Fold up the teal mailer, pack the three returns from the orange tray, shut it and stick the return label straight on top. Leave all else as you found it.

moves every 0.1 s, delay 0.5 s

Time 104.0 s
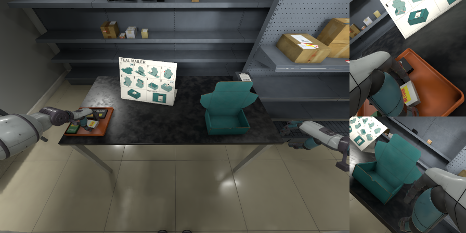C552 R633638324492597525474474593036t521530654i530587655m506586654e663568178 L366682375500600499481499402060t522484653i530403654m506403654e339578250 E500552

Lt500498500i501500500m500501500
Lt500492499i500502499m500502499
Lt501486499i500506499m500505499
Lt501484498i500508499m500505499
hold
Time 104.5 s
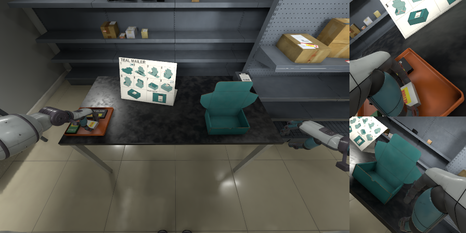C552 R633638324492597525474474593036t521530654i530587655m506586654e663568178 L366682375500600500481500402053t521482653i530409654m506408655e339578250 E500552

Lt501484498i500508499m500506499
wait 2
L500500500
L501489500
L502475500
L508465500
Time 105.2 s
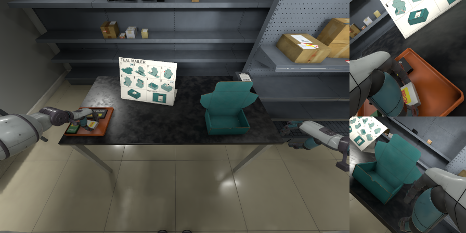C552 R633638324492597525474474593036t521530654i530587655m506586654e663568178 L366682375500600500481500402049t522480653i530411654m506410655e339578250 E500552

L518464498500499500500
L532467498
L542468499499499500500
L549474499499499500500
L551479498500498500500
L554488497e506510512
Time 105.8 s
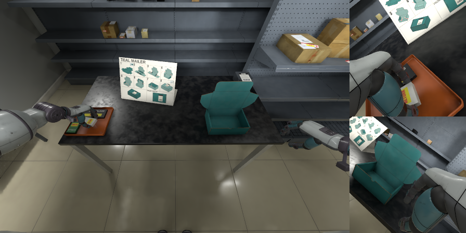C552 R633638324493597525474474593036t521530654i530587655m506586654e663568178 L369670375500600500481500402049t522480653i530411654m506410655e337573248 E500552

L556495497500499500500e509515515
L558500498499499500500e513521518
L558500498500498500500e515524519
L557499498500498500500
L557500497
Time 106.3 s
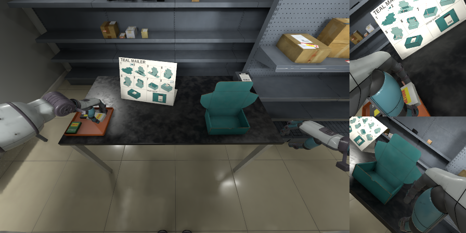C552 R633638324493597525474474593036t521530654i530587655m506586654e663568178 L391658374499600500484500401049t522480653i530410654m506410655e337573249 E500552

L557498498500499500500
L558500497
R500501500 L558500497500499500500e527526525
L557500498500498500500e529524526
L557499498e532525526
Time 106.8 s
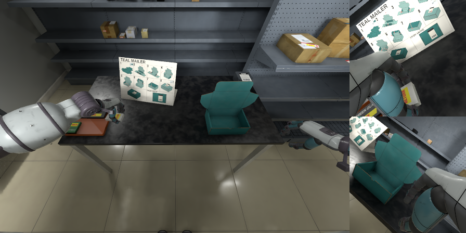C552 R633638324493597525474474593036t521530654i530587655m506586654e663568177 L423657372499600500487500401049t522480653i530410654m506410655e346586260 E500552

L558500497500499500500e535526526
L558500497500499500500e537525526
L557499498500498500500e539523527
L557499498e541522526
L557500497500499500500e544521525
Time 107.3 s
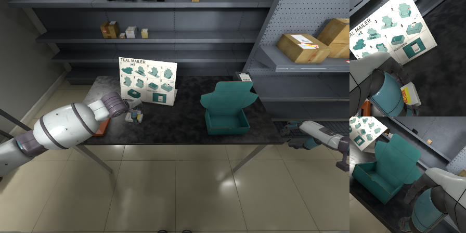C552 R633638324493597525474474593036t521530654i530587655m506586654e663568178 L450657372500600500490500401049t522480653i530410654m506410655e357597270 E500552

L558499497500499500500e546519524
L557499497500498500500e547516523
L557499497e549515522
L557499498500498500500e550513521
L558500497e551512519
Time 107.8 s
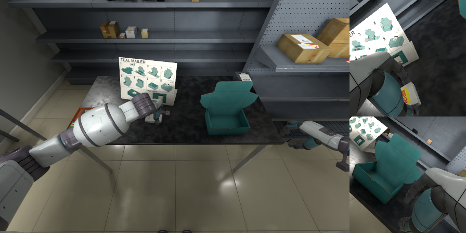C552 R633638324493597525474474593036t521530654i530587655m506586654e663568178 L483657370500600500492500400049t522480653i530410654m506410655e381612286 E500552

L557499498501499500500e552509518
L557500499501499500500e552507516
L557500500500498500500e554504515
L557499503e555501514
L557500504e555499513
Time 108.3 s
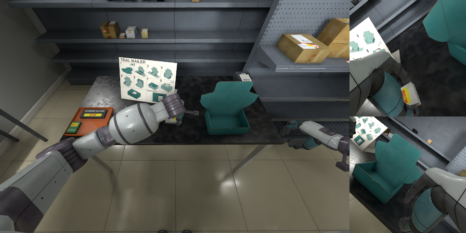C552 R633638324493597525474474593036t521530654i530587655m506586654e663568178 L512657369500600499495499400049t522480653i530410654m506410655e406619297 E500552

L557500505501499500500e554498511
L557499504e555496509
L557499504501499500500e555494507
L557499504e554489507
L557500504501499499500e550476515
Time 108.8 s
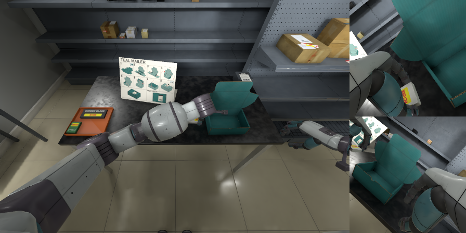C552 R633638324493597525474474593036t521530654i530587655m506586654e663568178 L542657370499600499498499400049t522480653i530410654m506410655e434621305 E500552

L558500505501499499500e546462523
L557500505e547453525
L553500505500499500500e547454519
L533498503e530470511
L512499501e510489504
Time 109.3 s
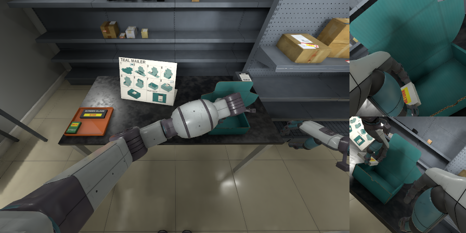C552 R633638324493597525474474593036t521530654i530587655m506586654e663568178 L569657372499600499499499400049t522480653i530410654m506410655e457618308 E500552

Le498500501
hold
L499500500500500499500
L500501500
L500508503e500496503
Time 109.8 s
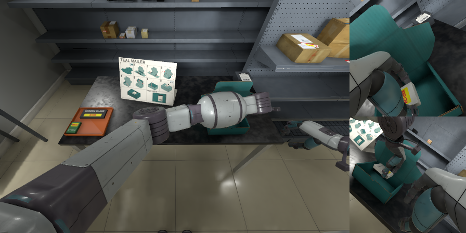C552 R633639324492597525474474593036t521530654i530587655m506586654e663568178 L592657374498600500501500400049t522480653i530410654m506410655e480598318 E500552

L499521509e502491504
L499531511e505496500
L499534508e506506495
L500534503e505512492
L500533501e505512491
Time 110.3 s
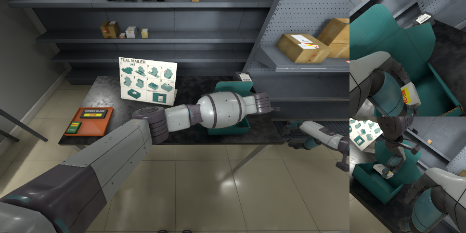C552 R633638324492597525474474593036t521530654i530587655m506586654e663568178 L592658374500600500501500400049t522480653i530410654m506410655e480598318 E500552

L500528500e506510492
L500522500e505508493
L500516500e503506495
L499512501e502504497
L500508500
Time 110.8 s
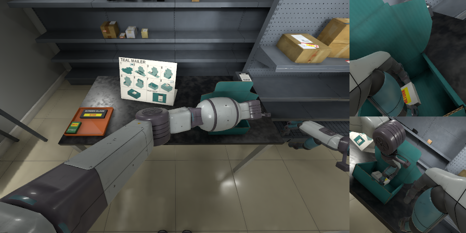C552 R633638324493597525474474593036t521530654i530587655m506586654e663568178 L592673377499600500501500400049t522480653i530410654m506410655e482599317 E500552

L500504500
hold
hold
hold
L500501501
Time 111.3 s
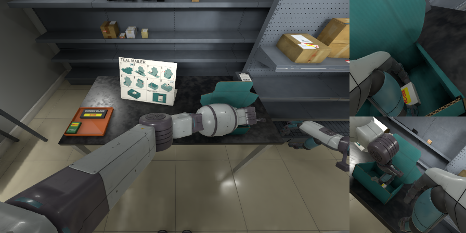C552 R633638324493597525474474593036t521530654i530587655m506586654e663568178 L592683377500600500501500400049t522480653i530410654m506410655e485603313 E500552

hold
hold
L500501500
L500500500
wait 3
Lt500489499i500506499m500504499
Lt500497500i500502500m500501500
Lt500501500i500499500m500499500
hold
Li500499500m500499500
Lt500501500i500499500m500499500
Lt500503500i500497500m500496500
Lt500504500i500493500m500492500
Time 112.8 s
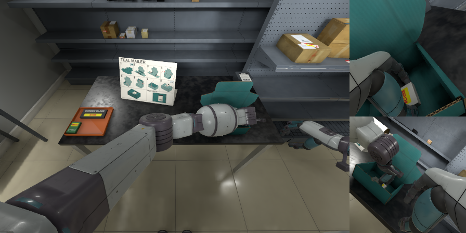C552 R633638324493597525474474593036t521530654i530587655m506586654e663568178 L592682378500600500501500400053t522482653i530409655m505409655e485603313 E500552

Lt500503500i500494500
Lt500501500
L500497500t500498500m500499499
L499483499t500497500
L499467499
L499457499m500501500e491485513
L500456497e493483513
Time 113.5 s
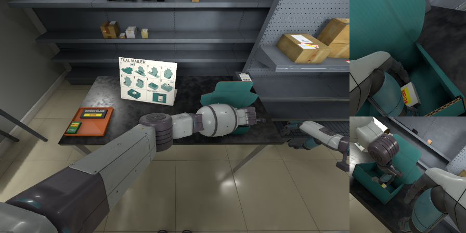C552 R633638324493597525474474593036t521530654i530587655m506586654e663568178 L592682378500600500501500400063t522486653i530402655m505401655e485603313 E500552

L500457493e493484512
L501462490e494487509
L500477493
hold
L500500500
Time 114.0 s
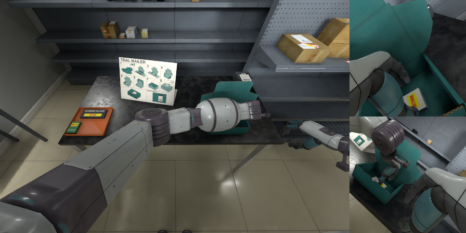C552 R633638324492597525474474593036t521530654i530587655m506586654e663568178 L592669377500600500501500400061t522483653i530402655m505401654e482600317 E500552

hold
hold
L497500499i500499500m500499500
L477500498t500504500i500496500m500496500
L455500497t500507500i500492500m500492500e453507507
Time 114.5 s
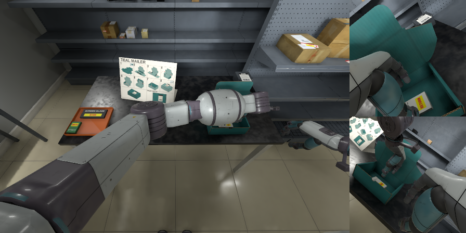C552 R633638324492597525474474593036t521530654i530587655m506586654e663568178 L591656374500600500501500400061t522483653i530402655m505402654e479594321 E500552

L441500496t500509500i500491500m500491501e440507508
L440499495e440506505
L441501494e441505502
L442500495e442503499
L442500495e442501497
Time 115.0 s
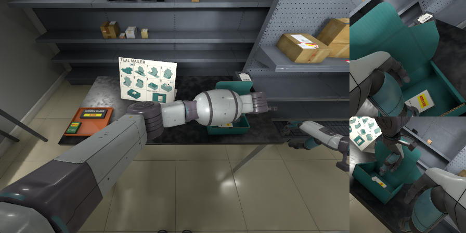C552 R633638324492597525474474593036t521530654i530587655m506586654e662568178 L586656374499600500501500400065t522485653i530399655m505399654e475595321 E500552

L441500495e443500495
L441500495e443498492
L441499496e444497490
L442500498e445495488
L442502501e446494486
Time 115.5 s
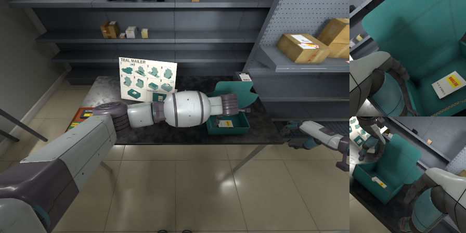C552 R633638324492597525474474593036t521530654i530587655m506586654e663568178 L556656371500600501501501400080t522492653i530392655m505392655e445598323 E500552

L442501505e448491485
L443501508e450489483
L443502510e452488481
L443501511e454487480
L443502510e455487478
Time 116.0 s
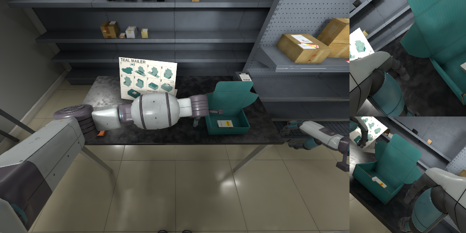C552 R633638324492597525474474593036t521530654i530587655m506586654e663568178 L526655369500600501501501400080t522492653i530392655m505392655e416597318 E500552

L443501510e457487477
L443500510e459485476
L443502510e461485475
L443501510e463484475
L443502510500500500500e466484475
